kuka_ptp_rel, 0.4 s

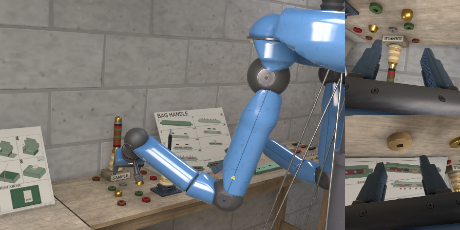R joints 4 -11 118 19 -64 -26, 511 -179 58, 68 25 -69, -35 94 0, 54. L joints 26 6 113 37 -89 -47, 553 299 129, 62 -36 -69, 50 87 0, 63. Torso joints 617. Base. Camera -514 1198 622, 68 -71 -20, -71 -70 8

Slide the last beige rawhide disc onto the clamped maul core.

R: PTP_REL {A1 -0.06, A2 0.20, A3 -1.19, A4 0.15, A5 0.96, A6 -0.30}
